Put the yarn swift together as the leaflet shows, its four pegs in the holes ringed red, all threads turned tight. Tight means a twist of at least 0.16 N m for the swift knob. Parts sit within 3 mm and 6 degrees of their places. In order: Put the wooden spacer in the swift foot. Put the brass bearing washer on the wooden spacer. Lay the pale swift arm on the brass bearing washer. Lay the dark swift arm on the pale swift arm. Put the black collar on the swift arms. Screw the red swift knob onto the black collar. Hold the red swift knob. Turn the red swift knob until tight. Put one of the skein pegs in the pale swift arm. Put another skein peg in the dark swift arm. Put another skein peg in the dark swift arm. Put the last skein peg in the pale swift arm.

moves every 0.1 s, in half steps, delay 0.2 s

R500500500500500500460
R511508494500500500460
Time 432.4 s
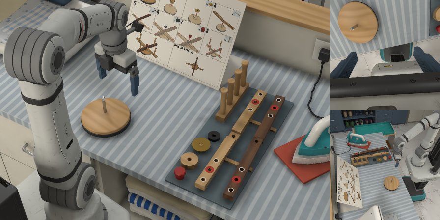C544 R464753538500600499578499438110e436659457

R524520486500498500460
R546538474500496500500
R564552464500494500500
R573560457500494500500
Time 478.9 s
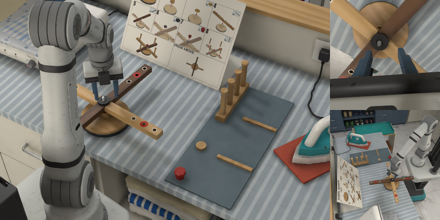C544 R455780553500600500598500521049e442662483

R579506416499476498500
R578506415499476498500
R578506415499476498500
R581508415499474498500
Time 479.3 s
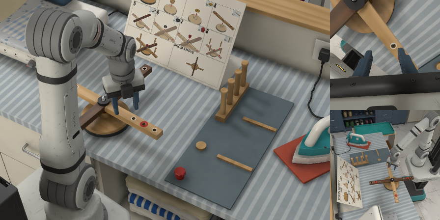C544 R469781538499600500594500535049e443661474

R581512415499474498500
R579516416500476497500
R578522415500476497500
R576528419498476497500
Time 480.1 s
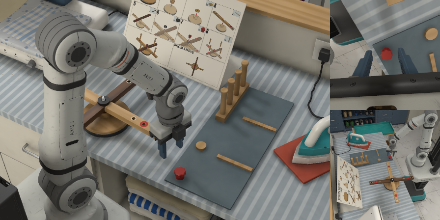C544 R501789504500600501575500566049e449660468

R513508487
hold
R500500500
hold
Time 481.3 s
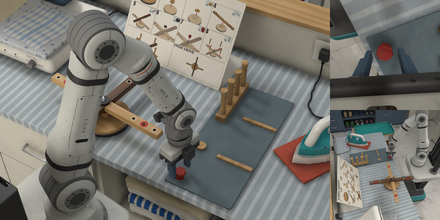C544 R505803500500600500571500570049e463664474

hold
hold
R500500500500500500460
R500500500500500500460
R500500500500500500460
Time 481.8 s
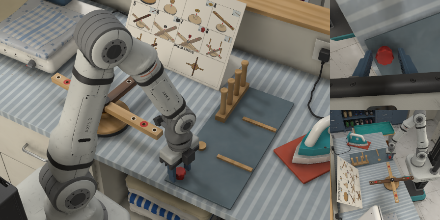C544 R505806500501600500571500570049e467665476

R500500500500500500460
R500500500500500500466
hold
R500486500
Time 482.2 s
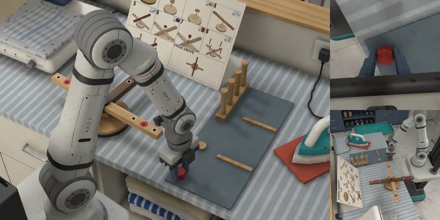C544 R505806500501600500571500570033e467665477

R500464500
R497440500500494500500
R497424500500484500500
R492418509500472500500
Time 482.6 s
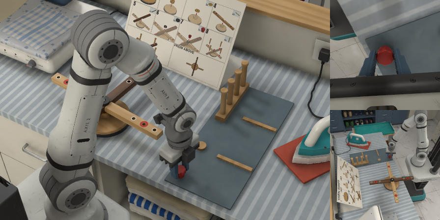C544 R505803500501600500571500570033e464664475

R482422519498466501500
R468436533498462501500
R455456549500460500500
R446474558501460502500
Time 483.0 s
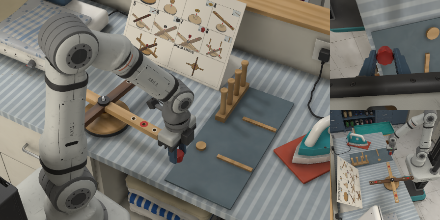C544 R503786502501600500558500582033e449660466

R443490563501460502500
R441500565501460502500
R440502566501462502500
R439502564501462502500
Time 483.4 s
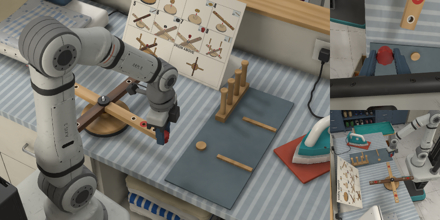C544 R493780513501600500532500595033e442660464

R440502563501460502500
R440504563501460502500
R441502565501462502500
R440502566501462502500
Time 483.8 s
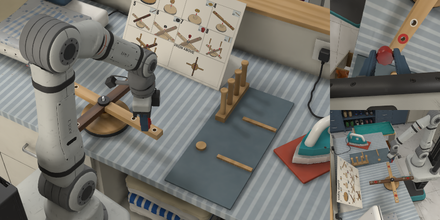C544 R480780526501600500503500600033e442660467

R440502566500460500500
R441502565500460500500
R441504565501460502500
R440504563501460502500
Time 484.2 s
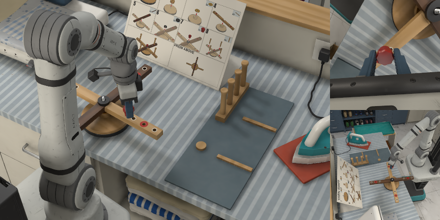C544 R467780539501600500475501597033e442661473

R439502564501460502500
R445502559501464502500
R456502548501472502500
R472502532501482502500
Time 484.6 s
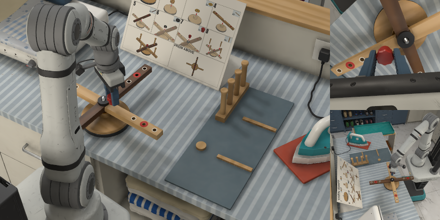C544 R453780554501600500445500583033e441663484

R487502516500492500500
R497500505500498500500
hold
hold
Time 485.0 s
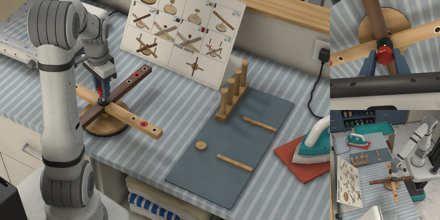C544 R448781560501600500436500577033e440664487

R500502497500464500500
R500504497500434500500
R500506497500450500500
R499510498500482500500
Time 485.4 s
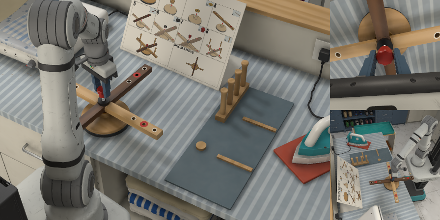C544 R448781560500600500419500559033e440664488

R500514500
R500514500
R500512500
R500512500
